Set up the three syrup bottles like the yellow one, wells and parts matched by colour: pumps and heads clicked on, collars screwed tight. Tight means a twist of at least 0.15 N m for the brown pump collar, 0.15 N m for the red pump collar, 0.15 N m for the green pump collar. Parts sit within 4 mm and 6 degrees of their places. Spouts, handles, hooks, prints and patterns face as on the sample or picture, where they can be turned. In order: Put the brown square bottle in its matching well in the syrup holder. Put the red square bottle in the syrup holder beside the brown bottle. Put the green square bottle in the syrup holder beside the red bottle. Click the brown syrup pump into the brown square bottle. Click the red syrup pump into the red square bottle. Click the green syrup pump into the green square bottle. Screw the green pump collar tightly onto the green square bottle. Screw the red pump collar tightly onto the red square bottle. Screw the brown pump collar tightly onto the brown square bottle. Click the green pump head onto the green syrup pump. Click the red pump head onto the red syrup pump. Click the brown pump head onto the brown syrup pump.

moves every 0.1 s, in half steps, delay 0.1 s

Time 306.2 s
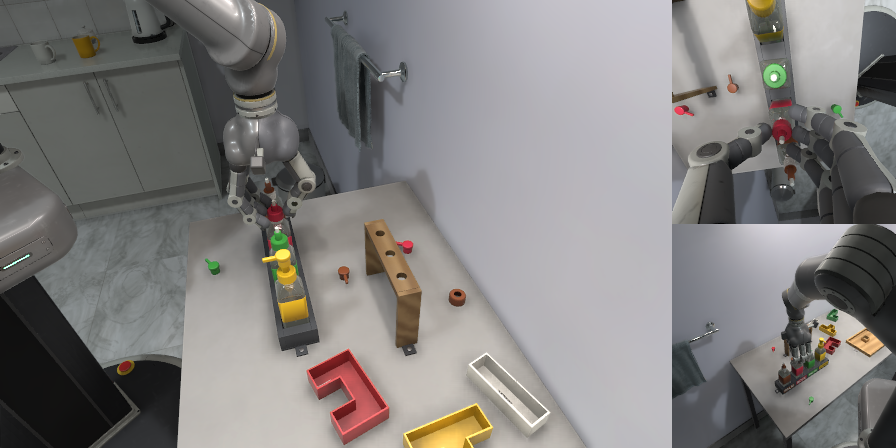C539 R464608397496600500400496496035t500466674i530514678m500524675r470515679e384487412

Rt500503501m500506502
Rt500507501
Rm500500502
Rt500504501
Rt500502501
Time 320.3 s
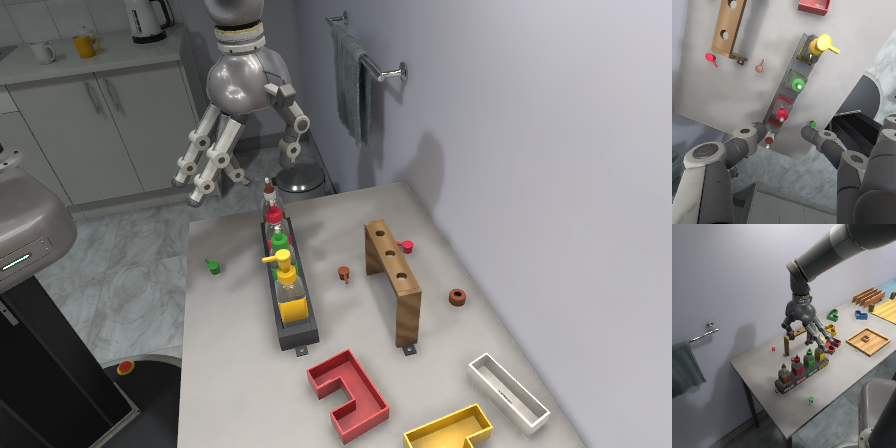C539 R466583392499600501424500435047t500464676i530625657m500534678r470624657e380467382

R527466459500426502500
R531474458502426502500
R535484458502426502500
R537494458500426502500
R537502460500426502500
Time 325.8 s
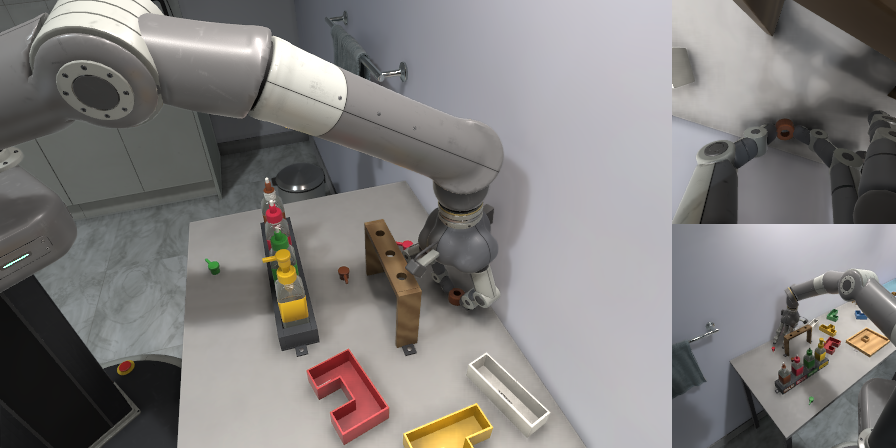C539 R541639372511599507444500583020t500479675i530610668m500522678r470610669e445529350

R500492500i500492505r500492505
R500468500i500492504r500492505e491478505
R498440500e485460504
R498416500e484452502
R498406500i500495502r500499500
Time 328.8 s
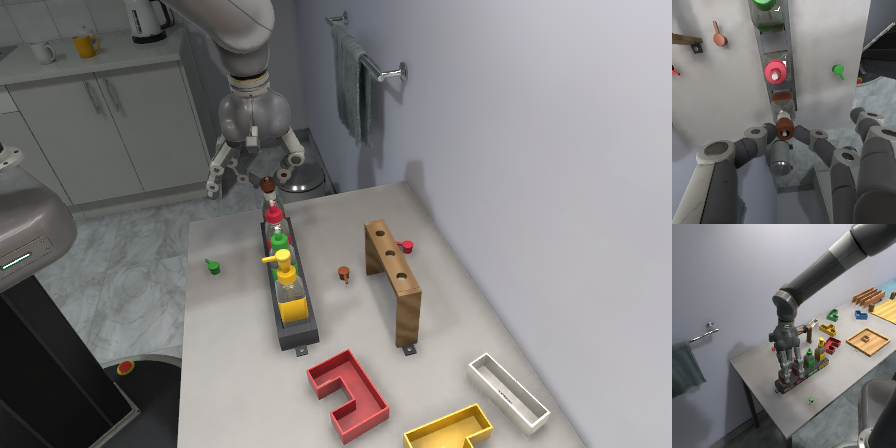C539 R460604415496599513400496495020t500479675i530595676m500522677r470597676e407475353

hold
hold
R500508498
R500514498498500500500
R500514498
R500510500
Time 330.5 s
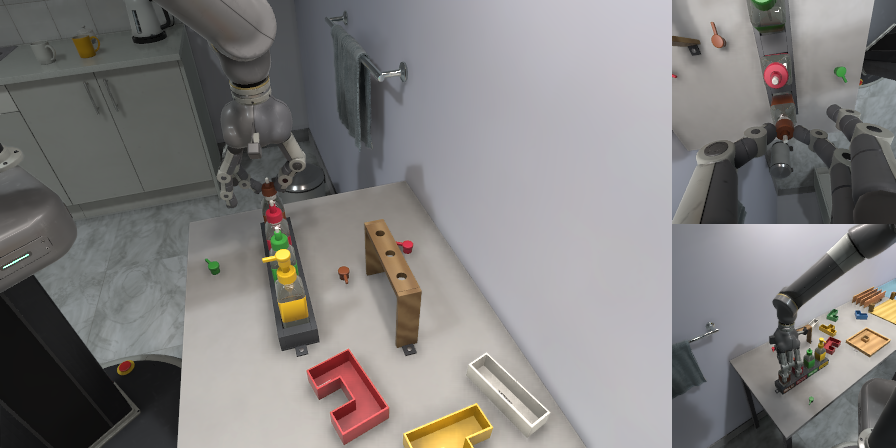C539 R460607414496599512400496496020t500479675i530561685m500522677r470564686e408476353

Ri500482500r500481501
hold
hold
Ri500495498r500501498
Ri500482497r500484498
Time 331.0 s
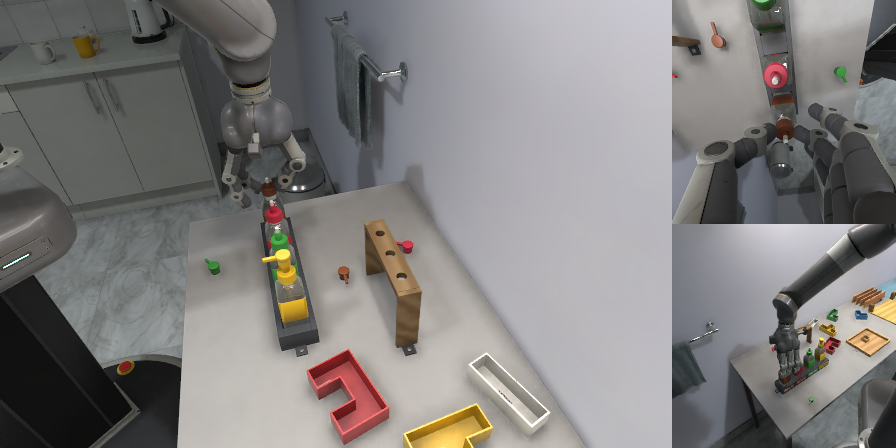C539 R460607414496599512400496496020t500479675i530541685m500522677r470543687e408476353

Ri500482497r500483498
Ri500482496r500482497
Ri500489496r500490497
Ri500492496r500493497
Rr500494497
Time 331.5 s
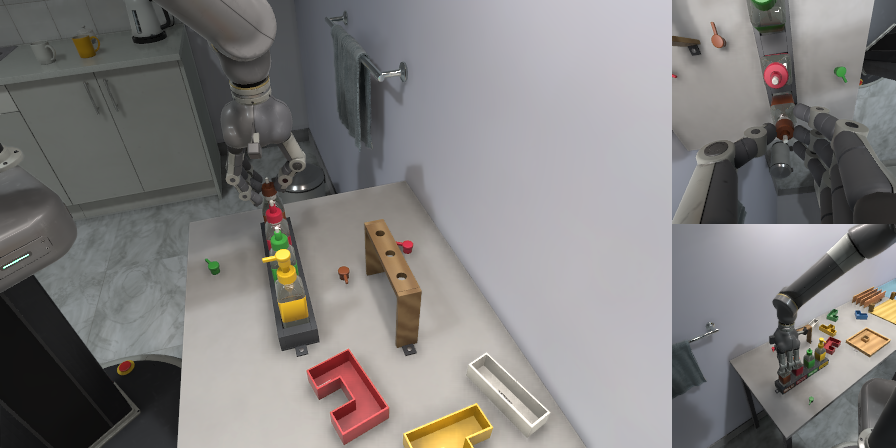C539 R460607414496599512400496496020t500479675i530518680m500522677r470523683e408476353

hold
hold
R498502500500542500500
R498502500500582500500e468480530
R496502500500594500500
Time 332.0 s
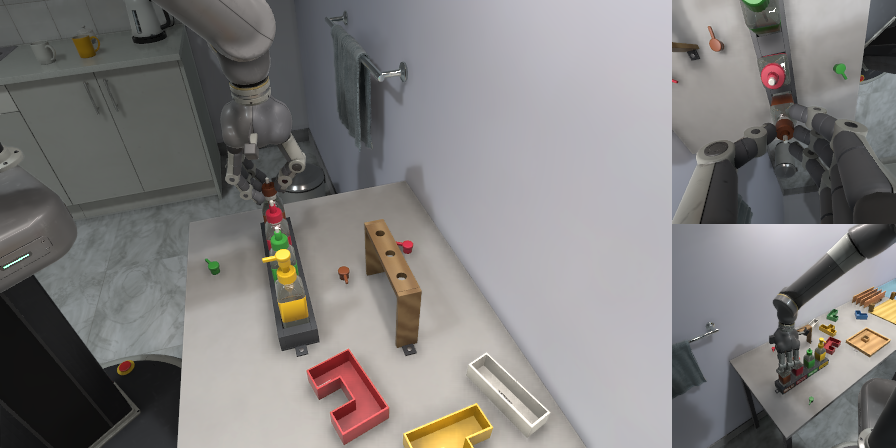C539 R460607414498599513402496517020t500479675i530515678m500522677r470519681e405474356

R498502500500594500500
R498502500500592500500
R498502502500590500500
R500502502500588498500
R500502502500588500500
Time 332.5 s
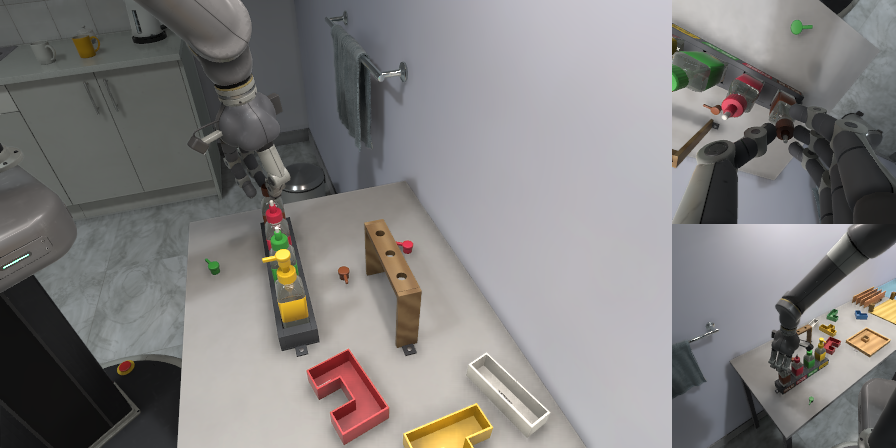C539 R460607414509599510451496587020t500479675i530515678m500522677r470518681e397470366

R498502502500588500500
R500502504498590500500
R500502504498590500500e482504548
R502504502500592500500
R500502502500598500500
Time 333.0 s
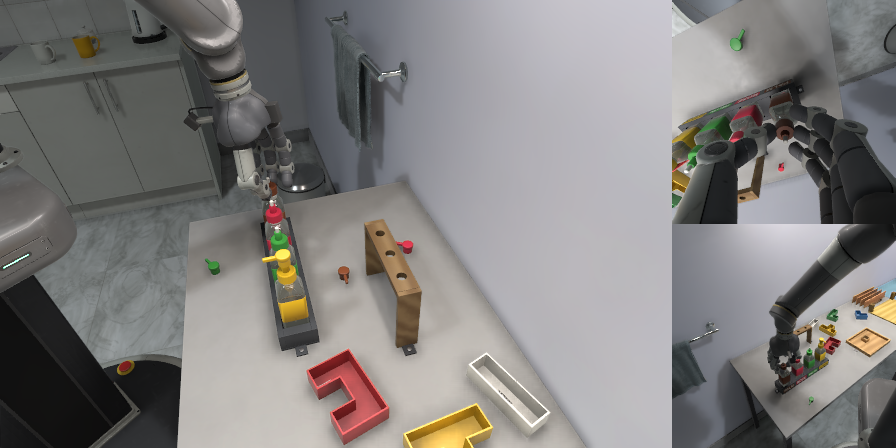C539 R460607415513599499535496594020t500479675i530515678m500522677r470518681e392470377

R502502502500600500500
R502504502500602500500
R502502502500606500500
R502502502500606500500e499518544
R502504500498604500500
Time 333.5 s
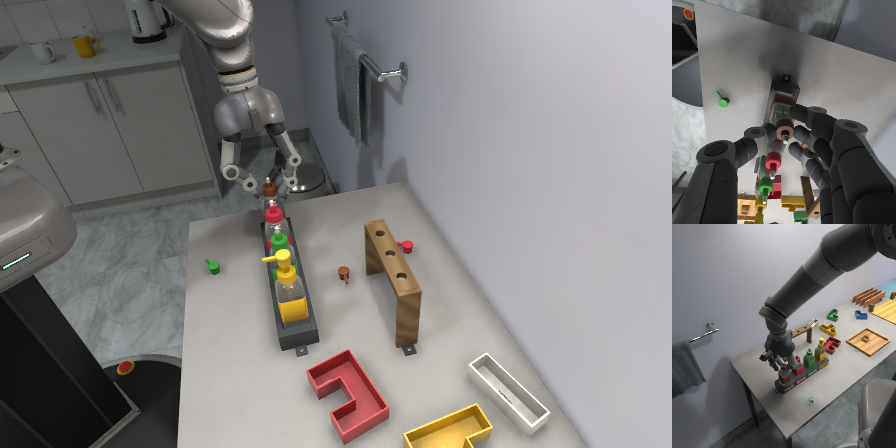C539 R460607415506599489598496522020t500479675i530515678m500522677r470518681e391474388

R504502500500606500500
R504502499500606500500
R502504498500606500500
R502502498500606500500
R502502498500604500500
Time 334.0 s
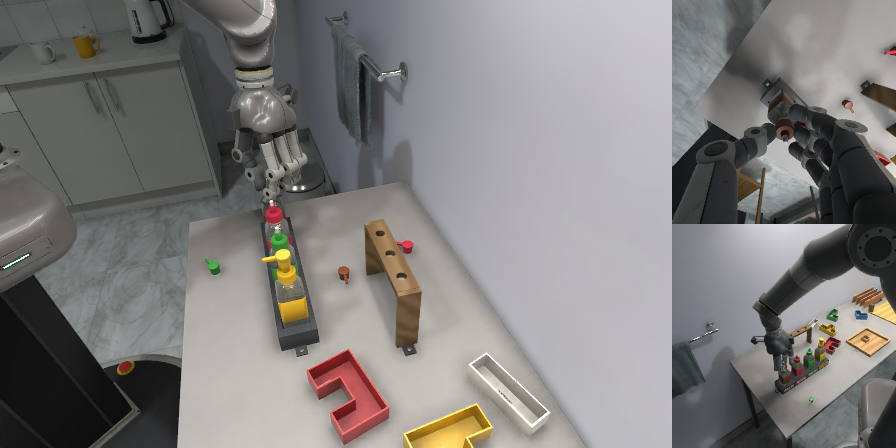C539 R460607415494599489569496428020t500479675i530515678m500522677r470518681e392478395

R502504496500606500500e499514522
R502502496500606500500
R502502498502606500500
R500504496502604500500
R499502496500604500500
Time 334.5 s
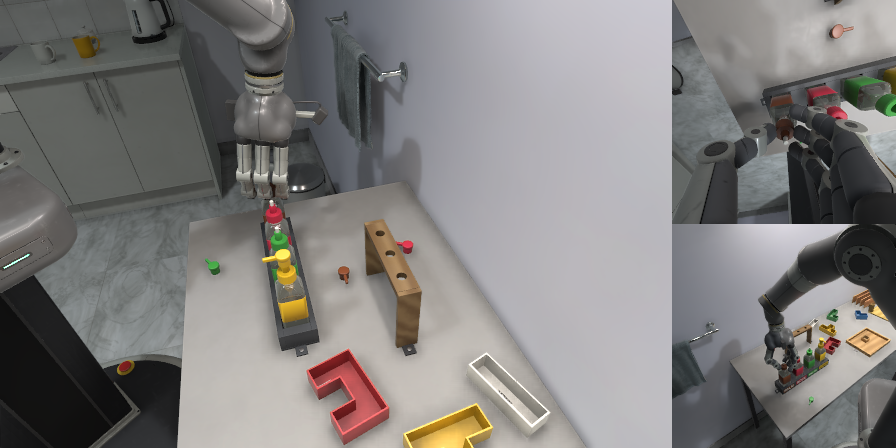C539 R461608415487599500474496403020t500479675i530515678m500522677r470518681e391481400

R498502498500606500500e481504522
R498502498500606500500
R498502498500604500500
R498502498500586500500
R498502498500546500500
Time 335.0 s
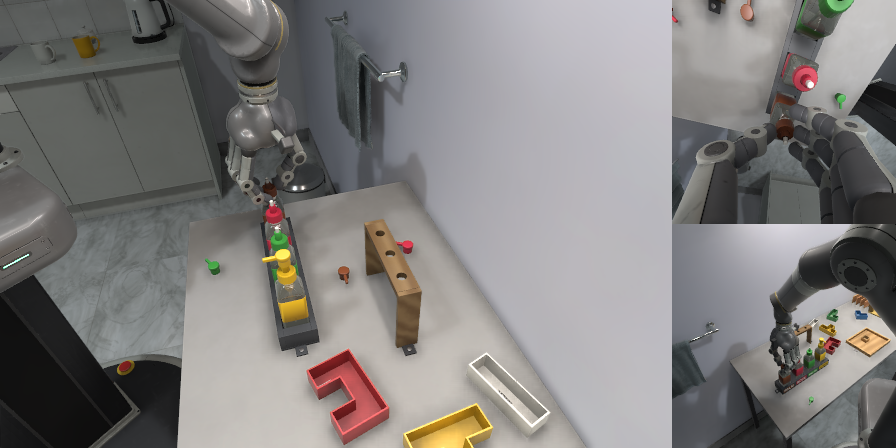C539 R460608415493599511405496470020t500479675i530515678m500522677r470518681e385481405

hold
hold
hold
Rt500491500m500498498r500496497
R500502500t500484499m500508499
Rt500486498r500497498
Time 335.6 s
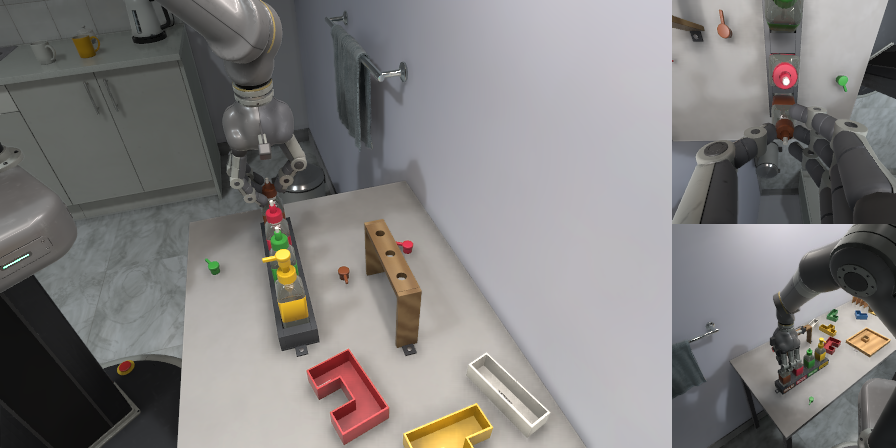C539 R460608414494599512402496482023t500475675i530515678m500521677r470516679e384482406

R500500500500500500500t500485498m500511500
Rt500497500m500506501
Rt500502502m500502502
R500500500t500506502
Rm500498501
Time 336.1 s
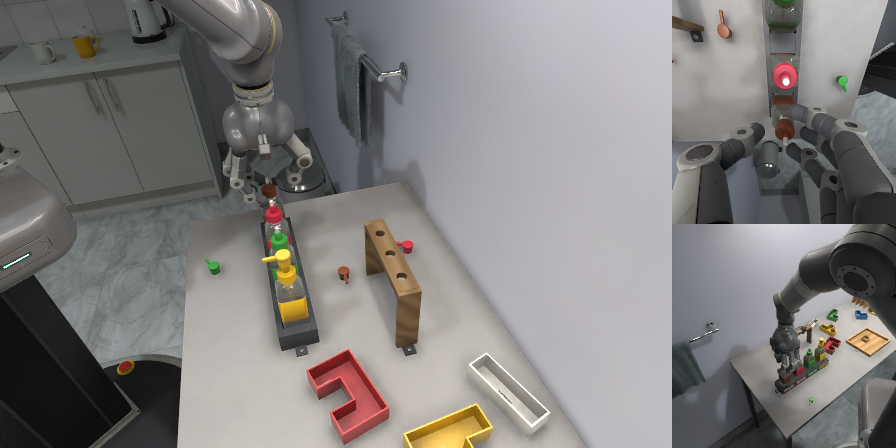C539 R460608414494599512402496482045t500464674i530515678m500532678r470515678e384482406

Rt500503501
Rm500499500
hold
hold
R500500500496454498500
R500502502495408495500
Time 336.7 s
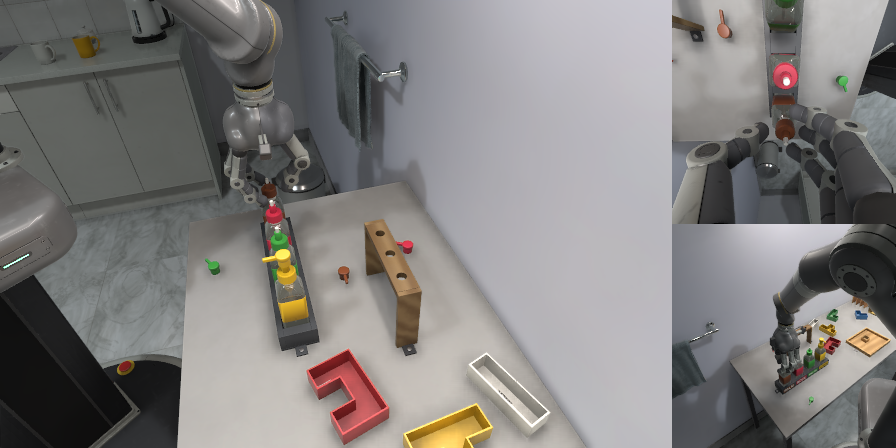C539 R460608414493599509406497467040t500467676i530515678m500530678r470515678e385481405

R500502502495396493500
R498500500497396494500
R498498500497396492500
R498500500499396490500
R498502502501396492500e499484474
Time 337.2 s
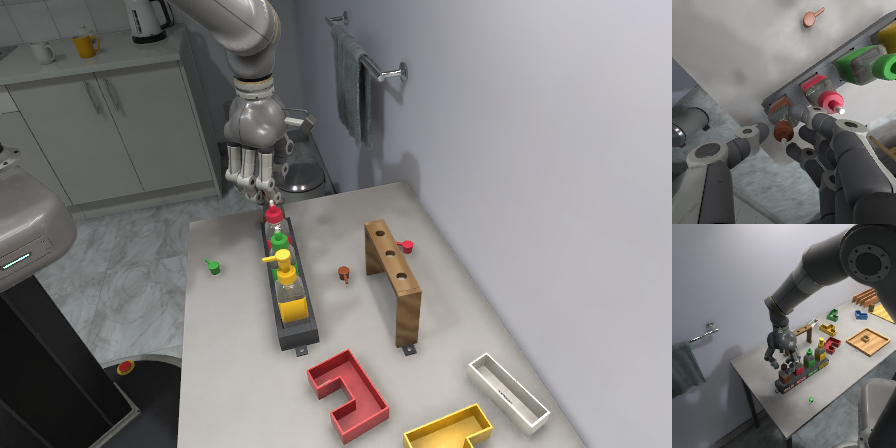C539 R460608414496600500478499402040t500467676i530515678m500530678r470515678e387477398

R498500500503394492500
R498500500502396496500
R500500498500396498500
R500500500500394500500
R500500500500396500500
